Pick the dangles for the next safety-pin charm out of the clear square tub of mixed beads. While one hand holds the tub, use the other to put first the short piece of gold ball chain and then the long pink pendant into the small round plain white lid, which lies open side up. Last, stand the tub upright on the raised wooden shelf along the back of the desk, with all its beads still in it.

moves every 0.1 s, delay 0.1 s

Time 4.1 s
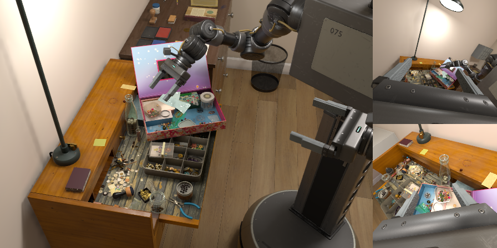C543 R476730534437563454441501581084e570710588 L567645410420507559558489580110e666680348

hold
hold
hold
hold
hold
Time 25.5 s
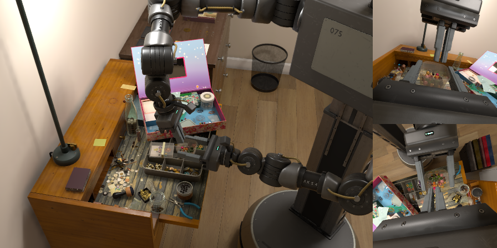C543 R498719464530595494475502403006e486631525 L499723462405503532532500595062e619714409

hold
hold
R502501498499505498500
R504502497497510496500
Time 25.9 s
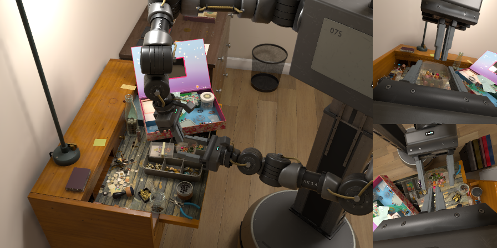C543 R498719464531595494474502403006e486631525 L499723462405503532532500595062e619714409

R506504498496513495500
R506504498496515495500
R506504497496516494500
R506504496496516494500
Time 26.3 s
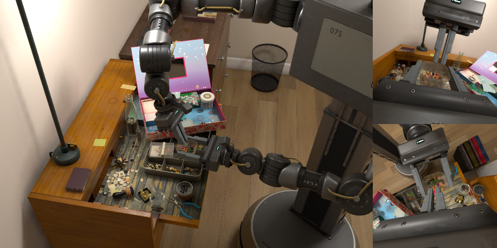C543 R501721462536591480452500412006e486637534 L499723462405504532532500595062e619714409

R507504495495516494500
R506506496496516494500
R505510497497510496500
R504514497498505498500
